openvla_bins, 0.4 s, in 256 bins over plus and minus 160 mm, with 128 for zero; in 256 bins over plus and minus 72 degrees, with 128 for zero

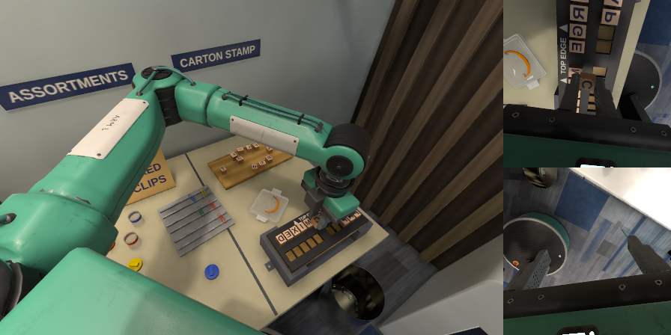R 600 179 177, 0 70 71, 93 26 -26, 110. L 153 119 508, 0 70 71, 44 64 -63, 21. Base. Head 22 45. Camera 560, 0 -70 -71

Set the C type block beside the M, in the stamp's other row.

128 128 128 128 128 128 255 134 141 122 127 125 124 0 128 128 128 128 128
